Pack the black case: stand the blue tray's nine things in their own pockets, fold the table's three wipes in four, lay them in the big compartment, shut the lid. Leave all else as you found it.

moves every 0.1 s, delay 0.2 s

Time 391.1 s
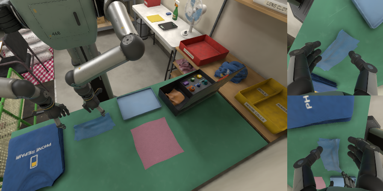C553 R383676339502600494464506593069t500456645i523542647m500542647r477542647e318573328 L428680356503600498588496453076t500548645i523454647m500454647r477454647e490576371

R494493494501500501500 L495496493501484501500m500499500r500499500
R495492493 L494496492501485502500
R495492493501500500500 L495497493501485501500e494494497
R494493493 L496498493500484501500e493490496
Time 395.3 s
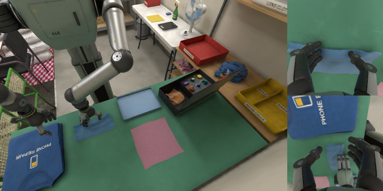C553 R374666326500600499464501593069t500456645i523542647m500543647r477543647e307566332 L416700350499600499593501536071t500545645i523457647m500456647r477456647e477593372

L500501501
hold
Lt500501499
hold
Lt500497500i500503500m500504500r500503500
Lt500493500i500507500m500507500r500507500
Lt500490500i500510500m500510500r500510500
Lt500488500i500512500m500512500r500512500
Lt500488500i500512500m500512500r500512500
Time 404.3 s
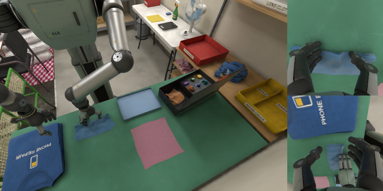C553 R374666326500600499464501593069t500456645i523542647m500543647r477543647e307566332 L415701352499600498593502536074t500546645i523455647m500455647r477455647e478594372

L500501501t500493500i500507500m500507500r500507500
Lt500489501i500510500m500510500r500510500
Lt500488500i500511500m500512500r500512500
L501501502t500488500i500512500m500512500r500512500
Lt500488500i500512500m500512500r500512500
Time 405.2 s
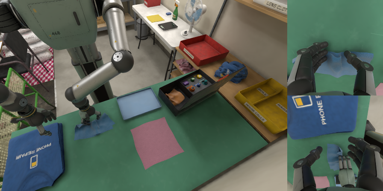C553 R374666326500600499464501593069t500456645i523542647m500543647r477543647e307566332 L416701352499600498593502536039t500532645i523474647m500475647r477473647e478594372

Lt500492498i500505499m500505499r500506499
L500501501t500486496i500506498m500506498r500507498
Lt500486497m500506499r500507499
Lt500488497i500505499m500505499r500506499
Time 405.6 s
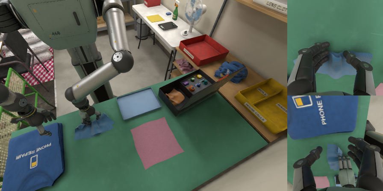C553 R374666326500600499464501593069t500456645i523542647m500543647r477543647e307566332 L415701352499600498593502536033t500529644i523478646m500478646r477476646e478594372

Lt500493499i500504500m500504500r500505500
Lt500498500
L501500501t500501501i500501501
L501501501t500503502
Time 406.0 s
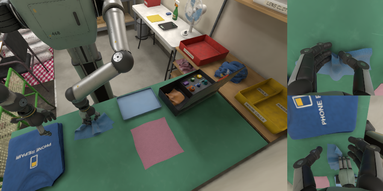C553 R373666326500600499464501593069t500456645i523542647m500543647r477543647e307566332 L415701352498600498593502536015t500517642i523484645m500484645r477482646e478594372

Lt500503502m500500501r500501500
Lt500503502
Lm500499501
Li500500501
Lr500501501
Lt500504501
hold
Lt500503501
hold
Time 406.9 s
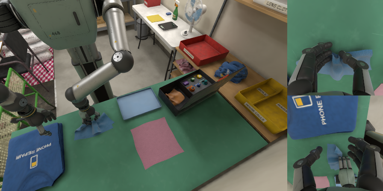C553 R374666326500600499464501593069t500456645i523542647m500543647r477543647e307566332 L415701352498600498593502536018t500520644i523484647m500484646r477483646e478594372

hold
hold
hold
hold
L502501502
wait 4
Lt500500501i500501500m500501500r500501500
Lt500497499i500503499m500503499r500503499
Lt500493498i500505499m500505499r500505499
L501500501t500491497i500506498m500506498r500507498
L501500501m500505499
Lt500494498i500504499m500504499r500506499
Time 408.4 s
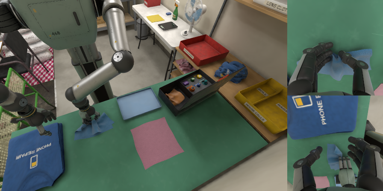C553 R374666326500600499464501593069t500456645i523542647m500543647r477543647e307566332 L415701352498600498593502536010t500515643i523488646m500487645r477484646e478594372

Lt500496499m500503500r500504499
L501501501i500503500r500504500
Lt500497500m500502500
Lt500497500i500502500m500502500r500504500
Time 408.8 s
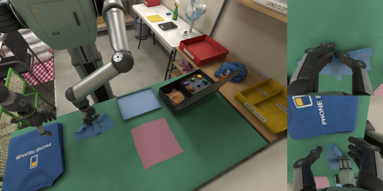C553 R374666326500600499464501593069t500456645i523542647m500543647r477543647e307566332 L415701352499600498593502536001t500510641i523491645m500491645r477489645e478594372

L501500502i500502500m500502500
Lt500497499i500502499m500503499r500504499
Lt500497499i500503499m500503499r500504499
hold
L501501501m500503499
Lt500497499i500501500m500504499
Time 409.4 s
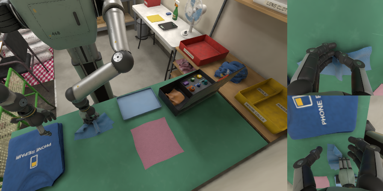C553 R374666326500600499464501593069t500456645i523542647m500543647r477543647e307566332 L415701352498600498593502536000t500507641i523496644m500493645r477492645e478594372

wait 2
L501498501r500503500
L502496501
L501494501t500497499i500501500
L501492501m500504499
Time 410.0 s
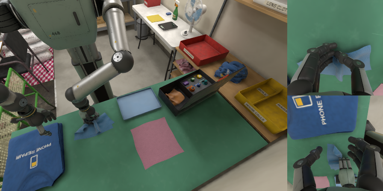C553 R374666326500600499464501593069t500456645i523542647m500543647r477543647e307566332 L415701352499600498593502536000t500507641i523496644m500493645r477494645e478594372

L501491500500499499500
L501490500t500496499m500505499r500501500
L500491500i500501500
L500491500r500501500
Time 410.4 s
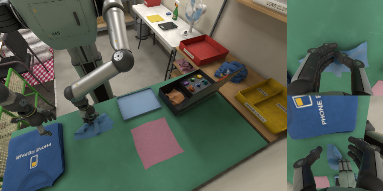C553 R374666326500600499464501593069t500456645i523542647m500543647r477543647e307566332 L416698351499600498593501536000t500507641i523497644m500493646r477495645e478593372

L501491500i500501500m500506498r500502499
L502491500t500496498i500501500
L501494500t500503503i500498502m500502500r500499502
Lt500502503i500500502m500504500r500500502
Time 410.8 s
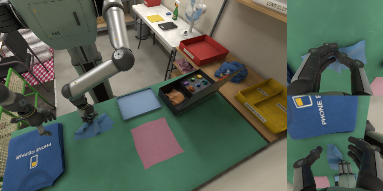C553 R374666326500600499464501593069t500456645i523542647m500543647r477543647e307566332 L416694351499600498593501536000t500506642i523498644m500493646r477497644e479591371

L500499501t500501503i500500502
Lt500505501i500492501m500496500r500493501
L501497501t500508500i500489500m500492499r500489500
L501494500t500511500i500486500m500491499r500486500
L500492500t500512500i500486500m500488500r500487500
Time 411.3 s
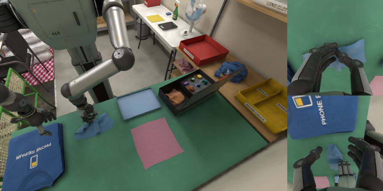C553 R374666326500600499464501593069t500456645i523542647m500543647r477543647e307566332 L416693351499600498593501536000t500509645i523496646m500493647r477496646e479590371

L500492500t500512500i500487500m500487500r500487500
L500492500t500513500i500487500m500486500r500487500
L500491499t500513500i500488500m500487500r500487500
L500491499t500513500i500488500m500487500r500488500
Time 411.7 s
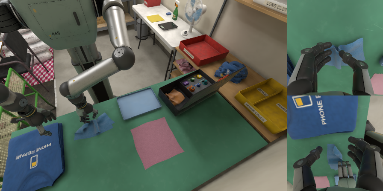C553 R374666326500600499464501593069t500456645i523542647m500543647r477543647e307566332 L416690350499600498593501536026t500522645i523479646m500479646r477479646e480588371

L500492498t500513500i500488500m500488500r500488500
L500493497t500513500i500488500m500488500r500488500
L499494497t500513500i500487500m500488500r500488500
L499495496t500513500i500487500m500488500r500488500
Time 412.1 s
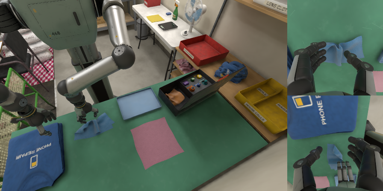C553 R374666326500600499464501593069t500456645i523542647m500543647r477543647e307566332 L416686349499600498593501536054t500536645i523465646m500464646r477465646e480586370

L499496495t500513500i500488500m500488500r500488500
L499496494t500513500i500488500m500488500r500488500
L499497494t500514500i500488500m500488500r500488500
L498497494t500513500i500488500m500488500r500488500
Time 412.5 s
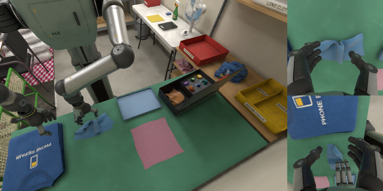C553 R374666326500600499464501593069t500456645i523542647m500543647r477543647e307566332 L415685347499600498593501536082t500550645i523450646m500451647r477450647e478585369

L498497493t500511500i500488500m500488500r500488500
L498498493t500510500i500488500m500490500r500488500
L498498493t500513500i500489500m500489500r500488500
L499498493m500492500
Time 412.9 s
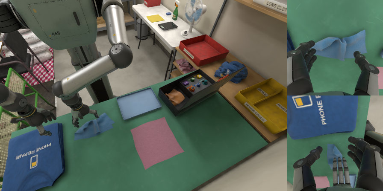C553 R374666326500600499464501593069t500456645i523542647m500543647r477543647e307566332 L414684343499600498593501536107t500563645i523437647m500438647r477438647e477584369

L499497493
L498497493i500499500
L498498493
L498498493
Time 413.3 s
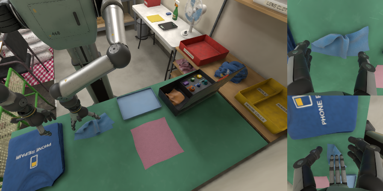C553 R374666326500600499464501593069t500456645i523542647m500543647r477543647e307566332 L414683340499600498593501536126t500575645i523426647m500426647r477426647e475584368

L499498494
L499498494
L499498495
L499498497
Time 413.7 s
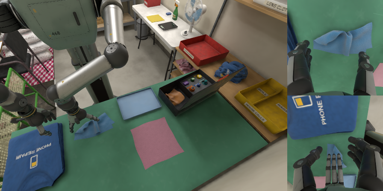C553 R373666326500600499464501593069t500456645i523542647m500543647r477543647e307566332 L413683336499600498593501536126t500576645i523426646m500426647r477426647e472583368

L500498499
hold
hold
hold
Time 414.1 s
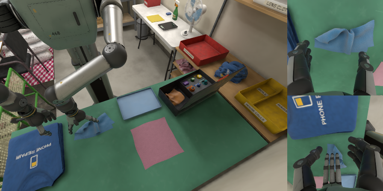C553 R374666326500600499464501593069t500456645i523542647m500543647r477543647e307566332 L412682334499600498593501536126t500576645i523426646m500426647r477426647e472583367

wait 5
L500499501
hold
hold
R502501502501500499500 L503500502500500501500t500499500i500501500r500501500
R505503503502500499500 L506500504t500495500i500505500m500504500r500505500
R507506504503500498500 L509500506500500501500t500492500i500508500m500508500r500508500
R508507504504500497500 L510500507500500502500t500490499i500510500m500510500r500510500
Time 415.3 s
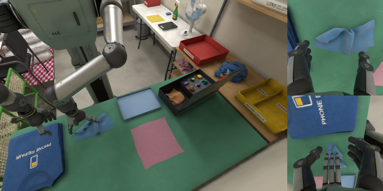C553 R374667326501600500464500593069t500456645i523542647m500543647r477543647e307566332 L412682334499600498593502536126t500576645i523426647m500426647r477426647e472583367

R508507504505500497500 L511500507t500490499i500510500m500510500r500510500
R508508504505499497500 L511500507500501501500t500492499i500510500m500510499r500510499
R508508505505499497500 L510500507500501502500t500493500i500511500m500510500r500510500e514498503
R508508505505500497500 L511500507t500494500i500511500m500510500r500510500
